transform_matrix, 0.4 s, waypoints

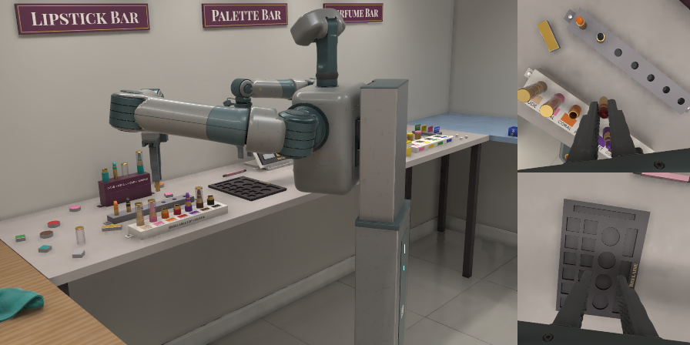R 485 -347 138, 0 0 -100, -43 -90 0, 36. L 623 65 145, 1 0 -100, 33 -94 0, 13. Base. Camera -384 1532 622, 38 -89 -26, -92 -39 -3
right matrix: 0.902 -0.432 -0.005 0.485 -0.432 -0.902 0.004 -0.347 -0.006 -0.001 -1.000 0.138; gripper: 0.036
left matrix: 0.943 0.334 0.011 0.623 0.334 -0.943 0.001 0.065 0.011 0.003 -1.000 0.145; gripper: 0.013
base: 0.000 0.000 0.000

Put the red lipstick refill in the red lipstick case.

right matrix: 0.899 -0.439 -0.002 0.485 -0.439 -0.899 -0.002 -0.347 -0.001 0.002 -1.000 0.137
left matrix: 0.943 0.334 0.003 0.549 0.334 -0.943 -0.001 0.078 0.003 0.002 -1.000 0.138; gripper: 0.000
